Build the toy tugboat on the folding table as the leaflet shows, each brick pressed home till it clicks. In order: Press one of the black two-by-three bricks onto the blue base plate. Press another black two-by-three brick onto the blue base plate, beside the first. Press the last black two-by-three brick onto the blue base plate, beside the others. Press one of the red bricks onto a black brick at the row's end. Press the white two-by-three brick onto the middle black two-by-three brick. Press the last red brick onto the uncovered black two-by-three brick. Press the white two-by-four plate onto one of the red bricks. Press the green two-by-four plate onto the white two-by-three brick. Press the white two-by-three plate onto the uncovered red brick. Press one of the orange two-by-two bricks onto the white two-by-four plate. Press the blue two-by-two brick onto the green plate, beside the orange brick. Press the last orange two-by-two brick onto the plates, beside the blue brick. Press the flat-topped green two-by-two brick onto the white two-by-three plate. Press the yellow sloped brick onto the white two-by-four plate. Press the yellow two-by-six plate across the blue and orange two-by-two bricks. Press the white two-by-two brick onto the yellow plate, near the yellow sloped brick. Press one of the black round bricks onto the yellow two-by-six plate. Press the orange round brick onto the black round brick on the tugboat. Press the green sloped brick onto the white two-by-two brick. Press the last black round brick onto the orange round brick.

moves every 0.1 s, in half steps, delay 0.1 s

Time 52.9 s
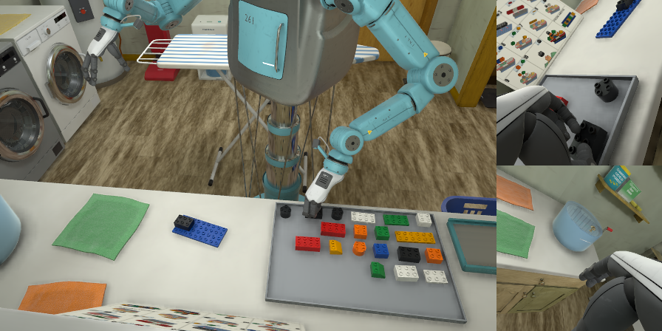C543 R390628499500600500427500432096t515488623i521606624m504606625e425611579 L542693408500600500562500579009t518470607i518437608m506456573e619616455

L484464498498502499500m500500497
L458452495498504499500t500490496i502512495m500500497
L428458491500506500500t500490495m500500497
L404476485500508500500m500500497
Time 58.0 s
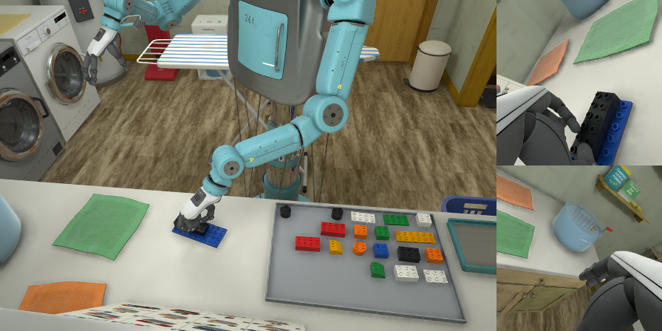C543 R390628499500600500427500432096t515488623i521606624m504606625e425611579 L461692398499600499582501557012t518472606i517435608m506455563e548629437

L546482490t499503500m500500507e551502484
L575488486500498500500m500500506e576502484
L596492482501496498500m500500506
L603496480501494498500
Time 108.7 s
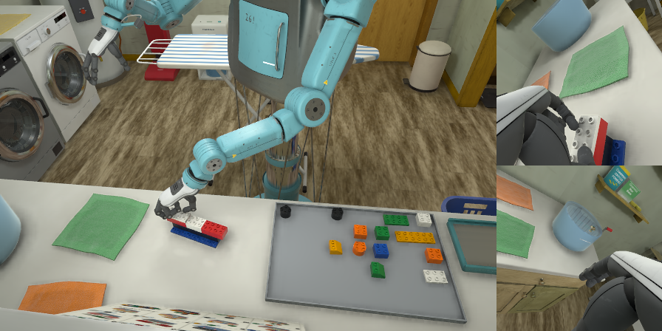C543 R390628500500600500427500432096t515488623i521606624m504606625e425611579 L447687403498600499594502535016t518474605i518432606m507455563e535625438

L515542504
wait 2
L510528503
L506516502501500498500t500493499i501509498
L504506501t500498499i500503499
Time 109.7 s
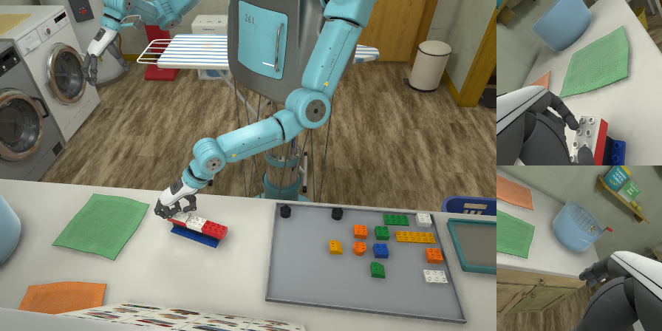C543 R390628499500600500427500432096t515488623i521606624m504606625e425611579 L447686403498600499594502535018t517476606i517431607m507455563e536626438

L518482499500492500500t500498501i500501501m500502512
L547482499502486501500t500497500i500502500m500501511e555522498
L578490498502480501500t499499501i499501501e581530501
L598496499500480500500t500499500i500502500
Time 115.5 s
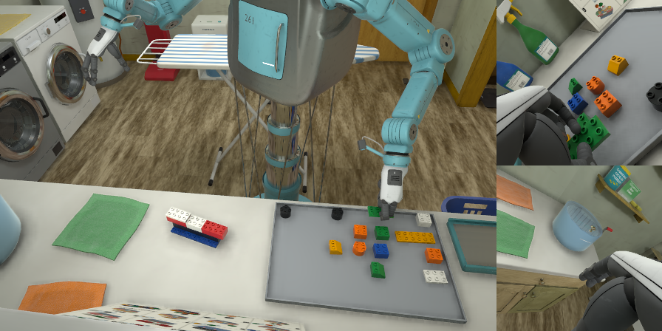C543 R390628499500600500427500432096t515488623i521606624m504606625e425611579 L579686400500600500519500598007t518469607i518438608m507456566e624613479

L390494497500508500500
L389494498500508500500
L390494497500506500500m500499498
L392496498500506500500
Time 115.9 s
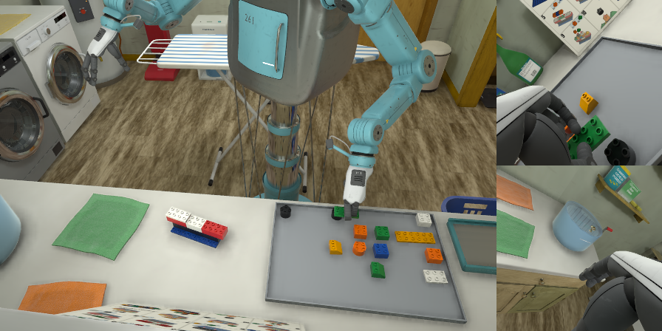C543 R390628499500600500427500432096t515488623i521606624m504606625e425611579 L556684399501600500524500597008t518469607i518438608m507456564e613625474

L390494497500508503500
L392494498502508501500
L392494498500508500500
L390494497500508500500
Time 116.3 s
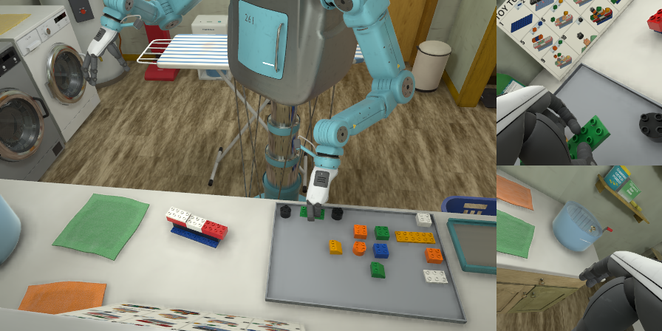C543 R390628499500600500427500432096t515488623i521606624m504606625e425611579 L533683399500600500529500596008t518469607i518438608m507455562e598634468

L390494497500506500500
L392494498499506502500
L392494498499508502500
L392494498500508500500e416510467
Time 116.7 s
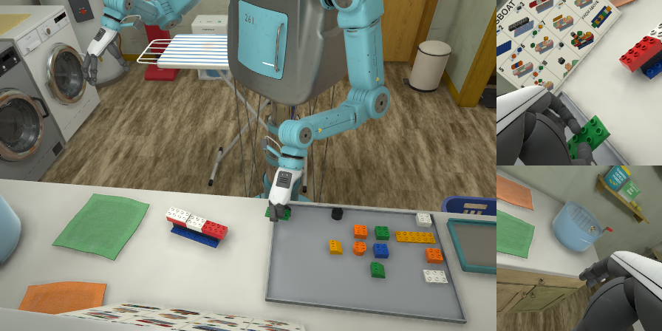C543 R390628499500600500427500432096t515488623i521606624m504606625e425611579 L510682398500600500534500594008t518469607i518438608m507455562e579639462

L390496497500508500500e421500455
L390498497502508501500e423494452
L390498497500506503500e425486450
L390498500500506503500e426478442
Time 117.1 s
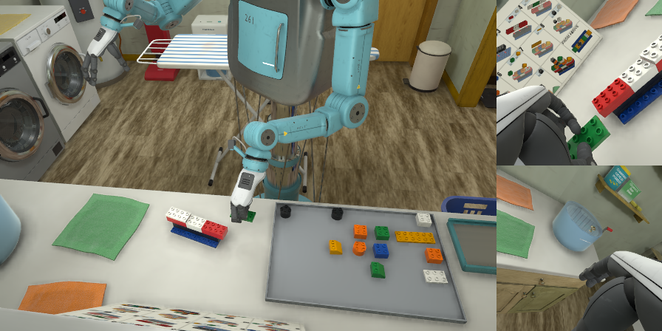C543 R390628499500600500427500432096t515488623i521606624m504606625e425611579 L487682398500600500539500592008t518469607i518438608m507455562e562638452

L396498499500508500500e427472444
L403500497500508500500e429466448
L420502498499506502500e442466454
L448506497499504502500e462474470
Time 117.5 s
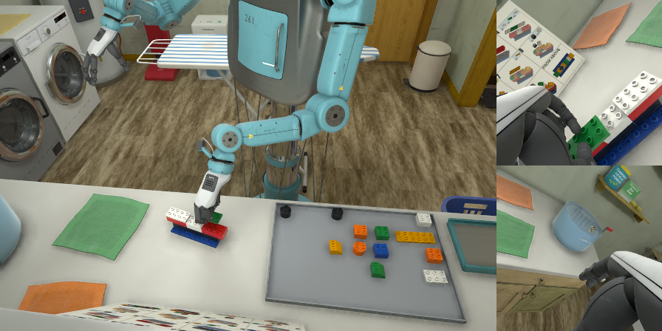C543 R390628499500600500427500432096t515488623i521606624m504606625e425611579 L466682397501600500543500590008t518469607i518438608m507455562e547632441

L476506499502504501500
L490502500
hold
L500500500
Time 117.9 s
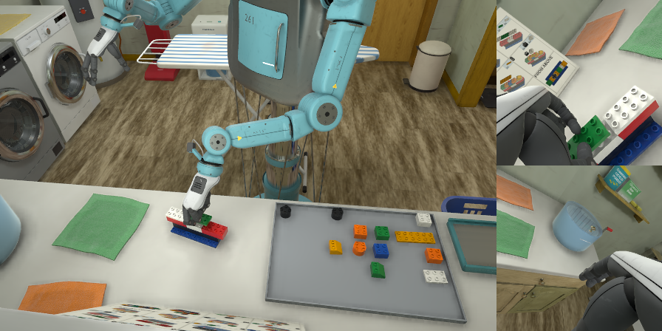C543 R390628499500600500427500432096t515488623i521606624m504606625e425611579 L463682397500600500545500589008t518469607i518438608m507455562e544630439

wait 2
L502506501
L502512501
L497512500
L496510499
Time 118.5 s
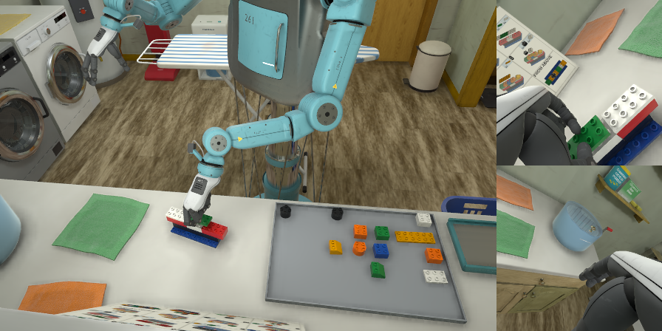C543 R390628499500600500427500432096t515488623i521606624m504606625e425611579 L463684397500600500545500589008t518469607i518438608m507455562e544630440

L496508499
L496504499
L497502498
L498504499
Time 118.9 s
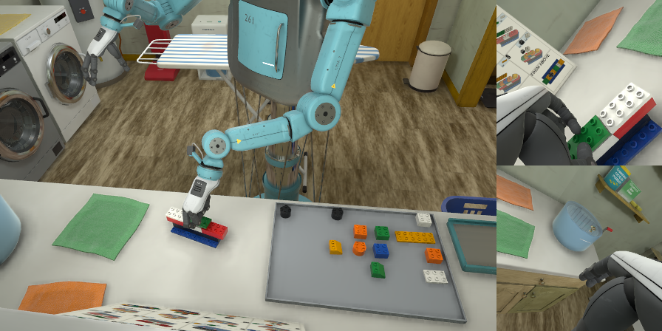C543 R390628499500600500427500432096t515488623i521606624m504606625e425611579 L462685397500600500545500589008t518469607i518438608m507455562e543630440

L500510500
L502516501
L503522502501500498500
L506528502502500497500
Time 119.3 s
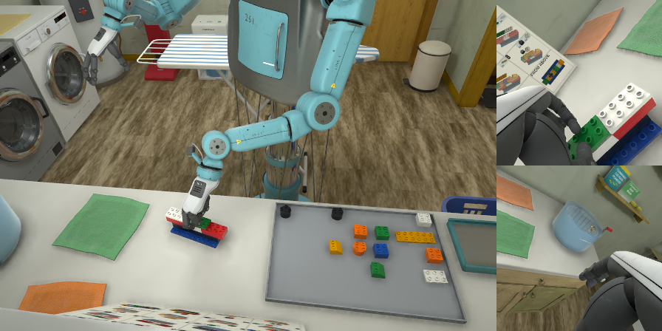C543 R390628499500600500427500432096t515488623i521606624m504606625e425611579 L462686397499600500545500589008t518469606i518438608m507455562e543630440

L508532503
L509534505502500494500
L509538505
L511540506
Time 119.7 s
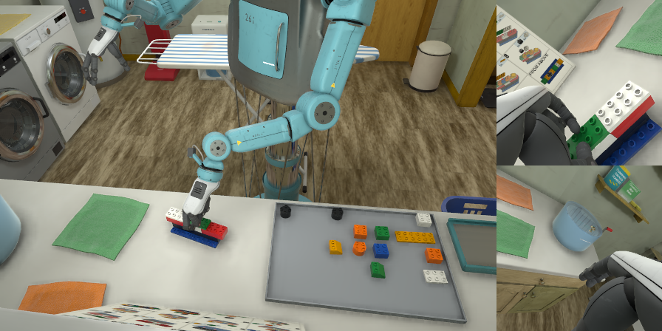C543 R390628500500600500427500432096t515488623i521606624m504606625e425611579 L462687397500600500545500589008t518469605i518437607m507455562e543630440

L511540506504500495500
hold
hold
L508526503
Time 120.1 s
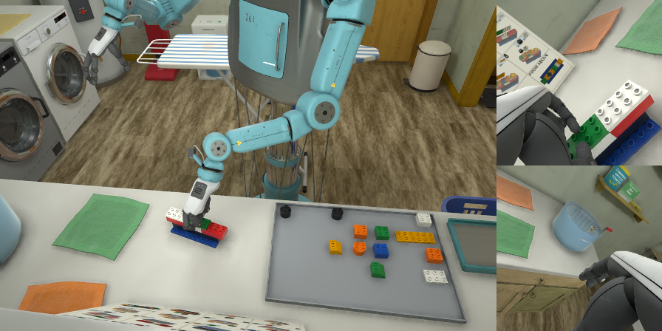C543 R390628500500600500427500432096t515488623i521606624m504606625e425611579 L462687397499600500545501589008t518469605i518437606m507455562e543630440

L503514502502500497500t500493498i501509498
L502504501500500500500t500498499i500503499
L502498501t500501499i500499499
L500496500t500502499i500498499
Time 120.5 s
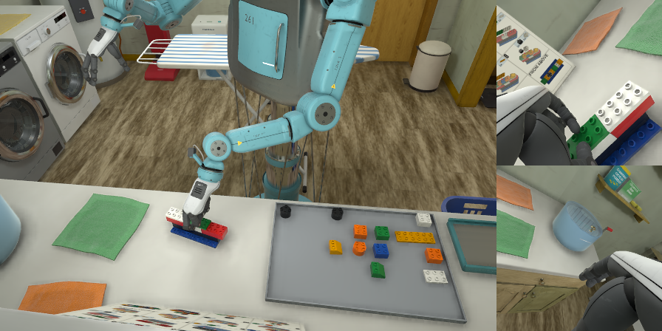C543 R390628499500600500427500432096t515488623i521606624m504606625e425611579 L462687397499600500545500589008t518469606i518437607m507455562e544630441

L500492500t500503500i500498500
L506486499t500503500i500497500
L517482495t499505501i499496501m500501504
L546484488500496500500i499496501m500501506
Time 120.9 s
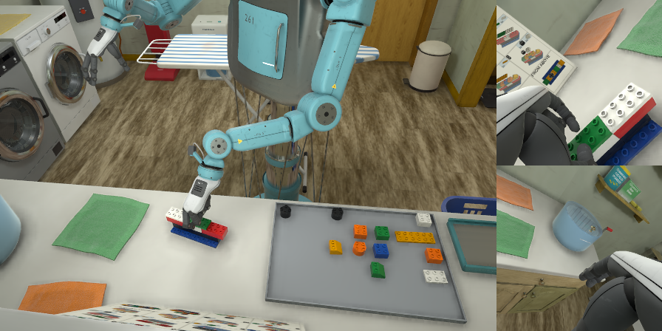C543 R390628499500600500427500432096t515488623i521606624m504606625e425611579 L463684397499600500545500589014t518473605i518434606m507456563e545630440

L575490480500492500500t499503501i499497501
L594494475500488500500i500498501m500500506e581510488
L602498471500486500500m500500506e586504489
L605502471500484500500
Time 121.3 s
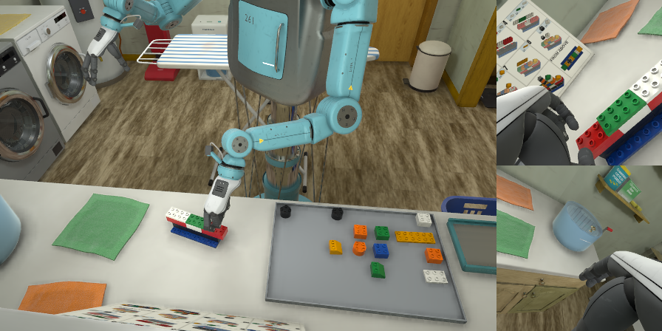C543 R390628499500600500427500432096t515488623i521606624m504606625e425611579 L482682392499600500538501592018t517476606i517431608m507456571e561632438

L605502471500484500500m500500503
L605504471501482498500
L605504471501482498500
L605504471500482500500
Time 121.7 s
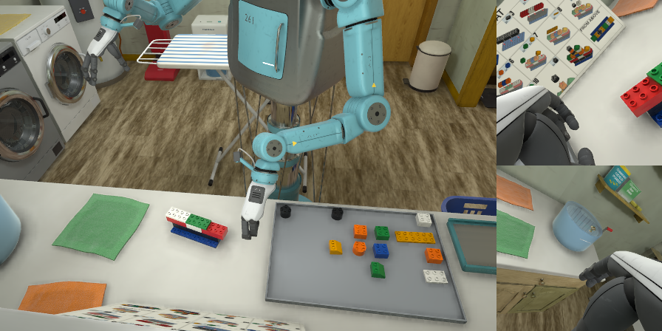C543 R390628499500600500427500432096t515488623i521606624m504606625e425611579 L504683385499600500526500596018t517476606i517430608m507456574e579631438

L605504471500484500500
L604506472500484500500e574476500
L604506472500484497500
L605506471500484497500
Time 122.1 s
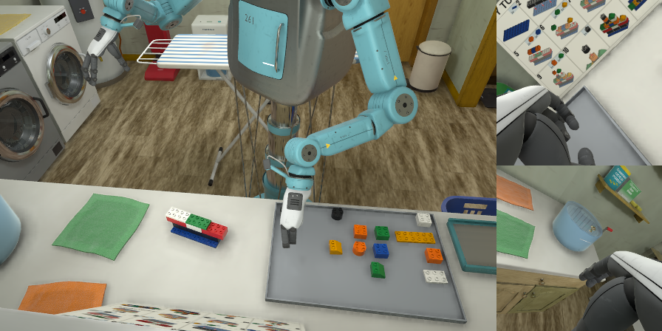C543 R390628499500600500427500432096t515488623i521606624m504606625e425611579 L526684379499600500515500599018t517476606i517430608m507456574e594627439

L605504471500482500500
L605504471500482500500
L605506471500482500500
L605506471501484498500
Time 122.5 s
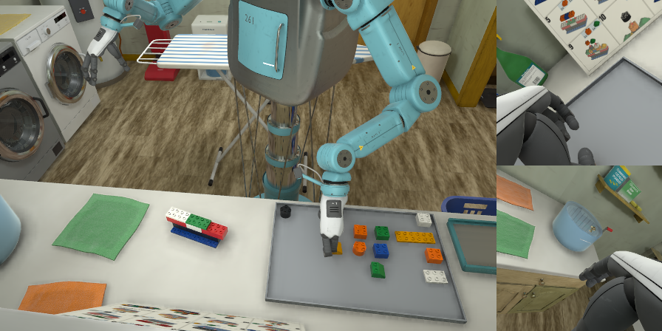C543 R390628499500600500427500432096t515488623i521606624m504606625e425611579 L548685373499600500502500600018t517476606i517430608m507456574e607620441

L605506471500484497500e546464506
L605504471498484499500
L605504471500482500500
L606504472500482500500
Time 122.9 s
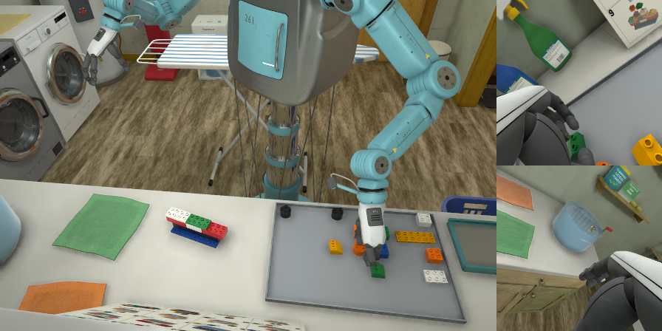C543 R390628499500600500427500432096t515488623i521606624m504606625e425611579 L570686367499600500490500599018t517476606i517430608m507456574e615613443

L605504471498484499500
L604506472500484497500
L604506472501482498500
L598504473500482500500e513478493
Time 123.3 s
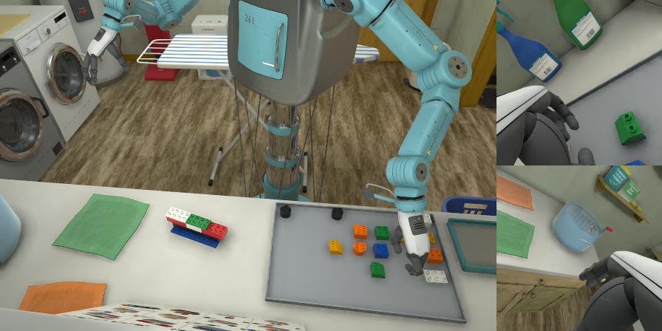C543 R390628499500600500427500432096t515488623i521606624m504606625e425611579 L593687361500600500478500597018t517476606i517430608m507456574e620609444

L588504476500484500500
L565502483498488499500
L540502488498490499500
L519502495
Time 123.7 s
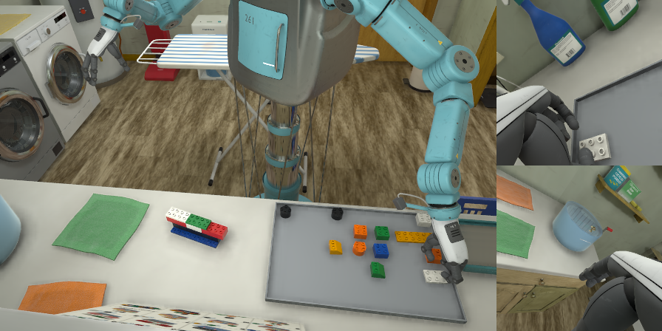C543 R390628499500600500427500432096t515488623i521606624m504606625e425611579 L607687357500600500468500595018t517476606i517430608m507456574e621606442

hold
hold
hold
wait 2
L499512502
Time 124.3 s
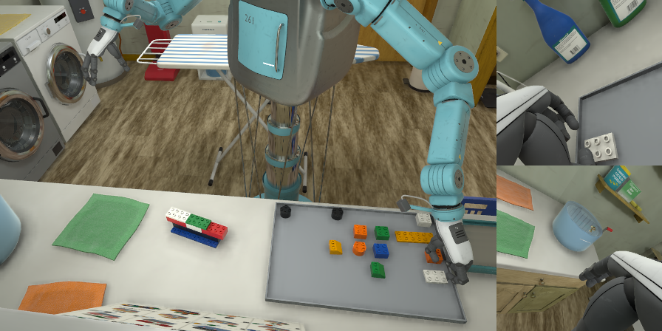C543 R390628499500600500427500432096t515488623i521606624m504606625e425611579 L608687357500600499468501595018t517476606i517430608m507456574e621606442

L499524502
L500534503
L502534501501500498500
L500526500
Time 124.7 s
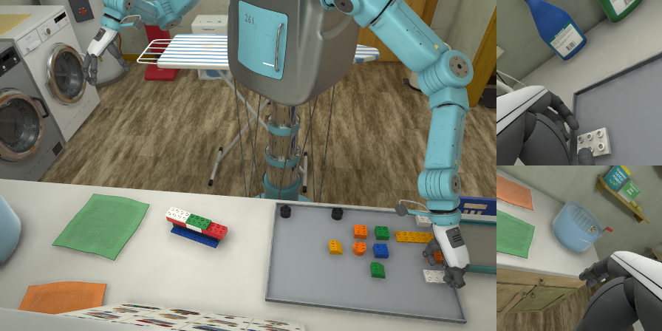C543 R390628499500600500427500432096t515488623i521606624m504606625e425611579 L608694357500600500468500595018t517476606i517430608m507456574e618610442

L500518500t500497500i500503500
L500512500t500495500i500505500
L502506501
Li500505500
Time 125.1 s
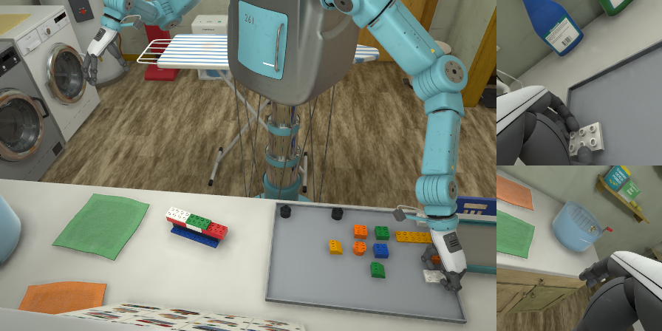C543 R390628499500600500427500432096t515488623i521606624m504606625e425611579 L608696357500600500468500595012t517472606i517434608m507456574e616612442

Li500505500
L500500500t500498500
Lt500501500i500501500
Lt501498499i501503498m500500499
Lm500500498
Lt501496499i501504499m500500497
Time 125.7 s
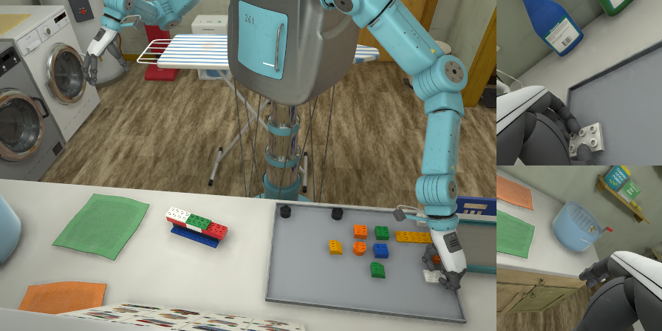C543 R390628499500600500427500432096t515488623i521606624m504606625e425611579 L608696357501600500468500595009t518471606i518437608m507456573e616612442

L500494500i500505499m500500497
L498482499i500506498m500500497
L486464502t500496498i501506498m500500497
L464450510500502500500m500500497
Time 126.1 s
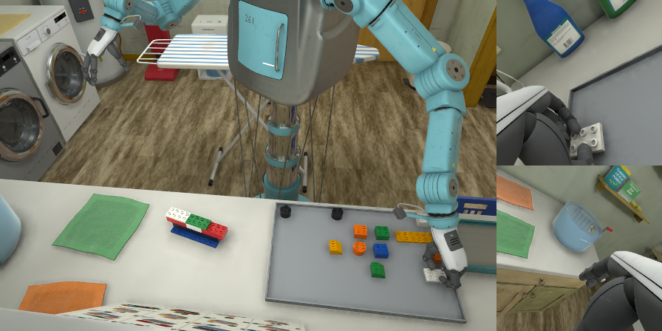C543 R390628499500600500427500432096t515488623i521606624m504606625e425611579 L607692357501600500468500595009t518471607i518437608m507456569e618610442

L435454517500504500500m500500497e515486507
L410474523502506501500t500495498i501506497m500500497
L398490526502508501500m500500497
L392494527500508500500t501495497i501507496m500500497
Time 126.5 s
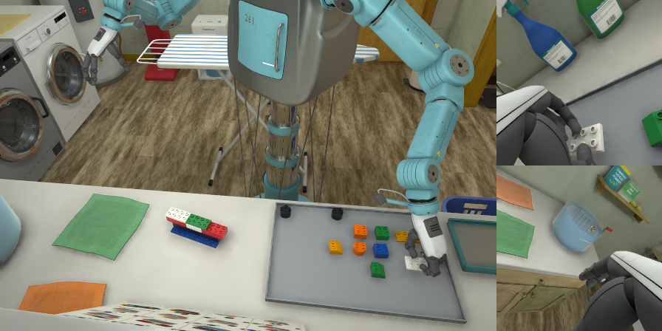C543 R390628499500600500427500432096t515488623i521606624m504606625e425611579 L590686362500600500472500596009t517470607i518437608m507456566e619610444

L394494528500508500500i501506497m500499498
L394496528500508500500m500499498
L394496528502508501500t501494497i501507497e460530489
L392496527502508501500t501495497e456530488
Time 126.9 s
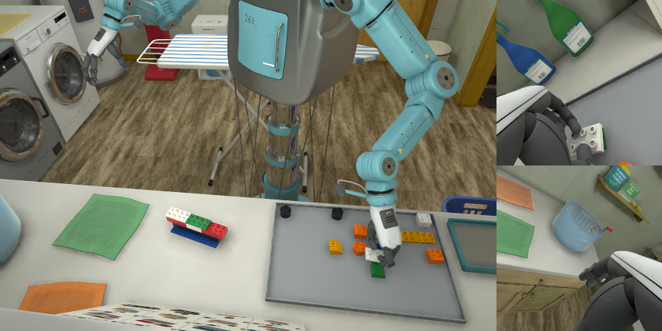C543 R390628499500600500427500432096t515488623i521606624m504606625e425611579 L567685368500600500477500597009t517470607i518437608m507455563e611617443

L392494527500508500500t501494497e449532487
L394496528500506500500t501495498e443536491
L394494528500506503500t501494497
L394496528502508501500t501493497i502509496
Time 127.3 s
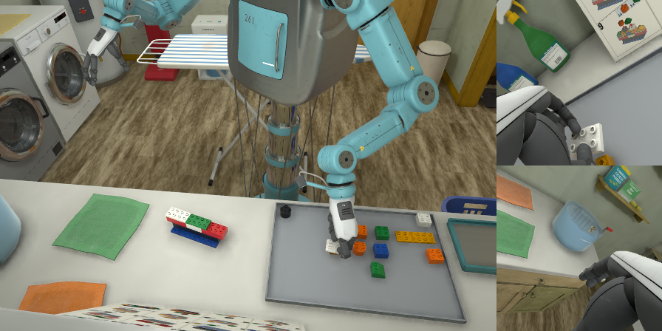C543 R390628499500600500427500432096t515488623i521606624m504606625e425611579 L544684374500600500482500598009t517470607i518437608m507455563e599625441

L394496528500508500500t501496497i501506497
L395496526500508500500
L394494528500508500500t501495497
L392494527500508500500t501496498
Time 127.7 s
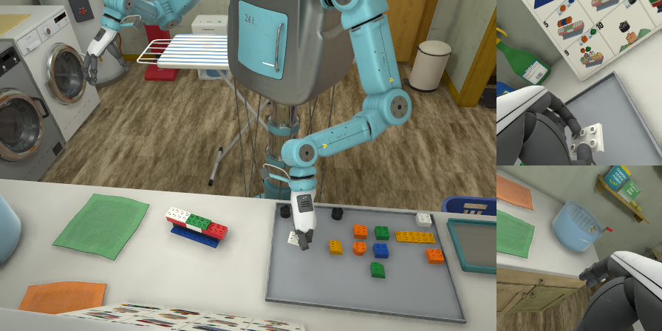C543 R390628499500600500427500432096t515488623i521606624m504606625e425611579 L522683380500600500488500599009t517470607i518437608m507455563e583631440

L392496527500508500500
L394496528500508503500e417508495
L394496528500508503500e417502498
L395496526500506500500e413498500
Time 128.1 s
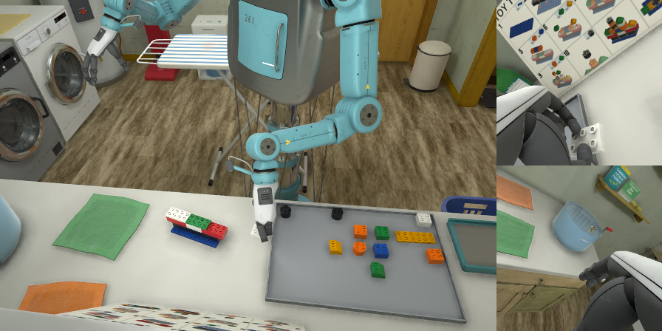C543 R390628499500600500427500432096t515488623i521606624m504606625e425611579 L499682385500600500493500600009t517470607i518437608m507455563e565633439

L398498526500506500500
L403500525500508500500t501495497i502507497
L423502520500508500500t501494497i502508496
L448506515t501496497i501506497
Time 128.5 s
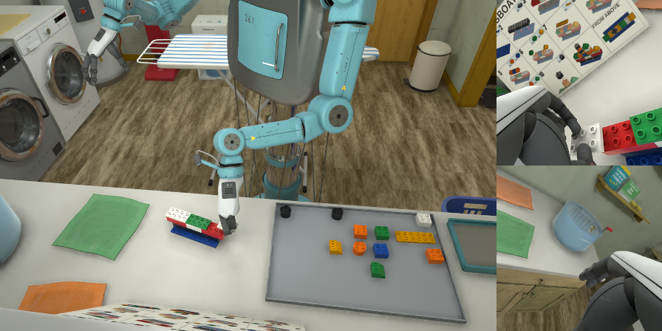C543 R390628499500600500427500432096t515488623i521606624m504606625e425611579 L479682390501600500498500600009t517470607i518437608m507455563e548631440

L474506507499502502500t501495497
L490504503t500496498
Lt501496498
hold
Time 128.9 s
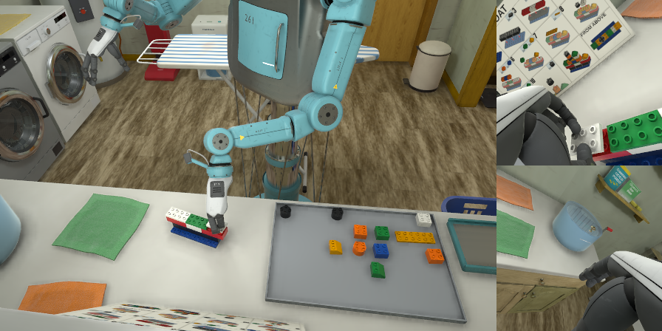C543 R390628499500600500427500432096t515488623i521606624m504606625e425611579 L476683391500600500499500600009t517470607i518437608m507455563e545631441

hold
hold
L502504501498496496500
L500510503496492492500
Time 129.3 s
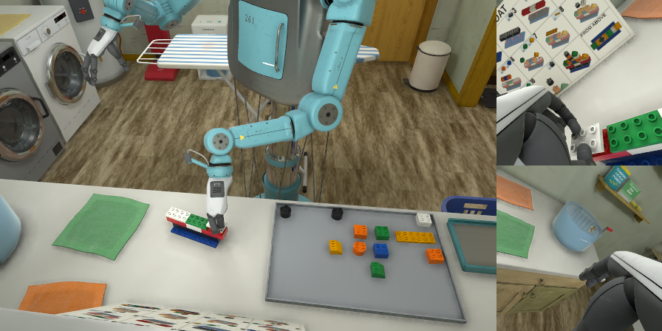C543 R390628499500600500427500432096t515488623i521606624m504606625e425611579 L476683391501600499498501600009t517470607i518437608m507455563e545631441

L499510502497492495500
L497510500
L497508500
L497506500
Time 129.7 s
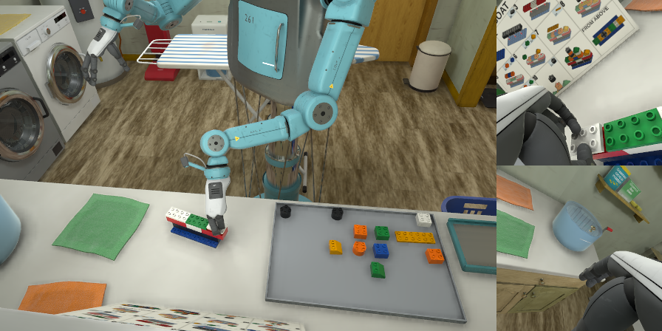C543 R390628499500600500427500432096t515488623i521606624m504606625e425611579 L476685392504600498495502600009t517470607i518437608m507455563e542630442

L496502499
L497504498
L498508499
L502514501501500498500t501495497
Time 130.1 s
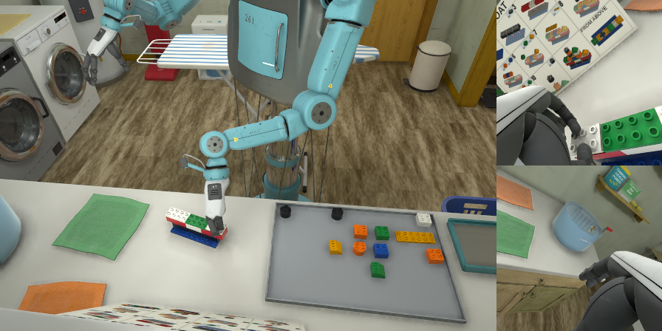C543 R390628499500600500427500432096t515488623i521606624m504606625e425611579 L475685391503600498495502600009t517470607i518437608m507455563e541630442

L503518502t501494497i502507497
L505522504t501493497i502509497
L505524504502500497500t501492497i502510497
L505526504i501511496
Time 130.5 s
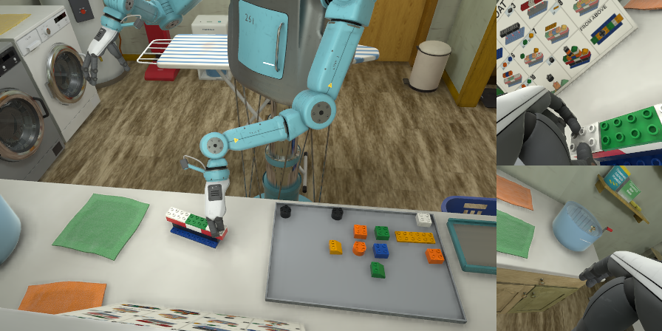C543 R390628499500600500427500432096t515488623i521606624m504606625e425611579 L475686391504600498494503600009t518470606i518437608m507455563e541630442

L506528505t501490496i502512495
L506530505
L508530506i502512496
hold
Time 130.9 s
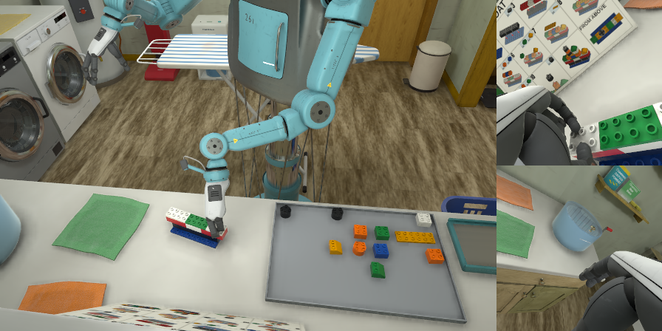C543 R390628500500600500427500432096t515488623i521606624m504606625e425611579 L475687391504600497494503600009t518470606i519436607m507455563e540630443

L506530505505502497500
hold
hold
L505520504
L503510502501500498500t501493497i502509497
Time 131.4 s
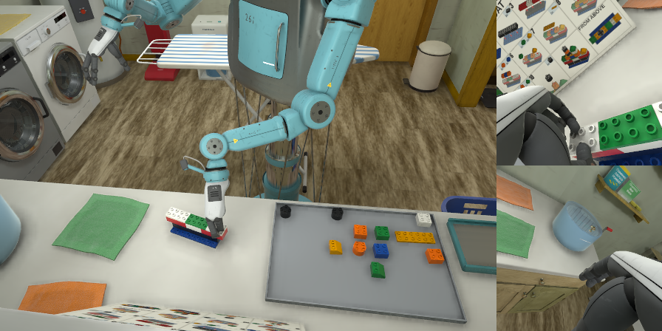C543 R390628500500600500427500432096t515488623i521606624m504606625e425611579 L475687391504600498495502600009t517470606i518437607m507455563e540630442

L502504501500500500500t500498499i500503499
L502498501t500501500i500499500
L500496500500500500500t500502500
L501494498t500503500i500498500
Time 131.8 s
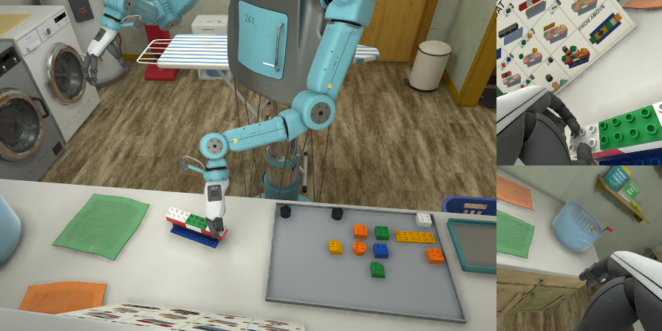C543 R390628499500600500427500432096t515488623i521606624m504606625e425611579 L475686392504600498495502600010t517470606i518436607m507455563e541630443

L506486499t499505500i499495500m500501502
L518482499500504500500t500502500i500497500m500501506
L550484499502506501500i500498500m500502507
L580490499502508501500i500499500m500501507e591518491
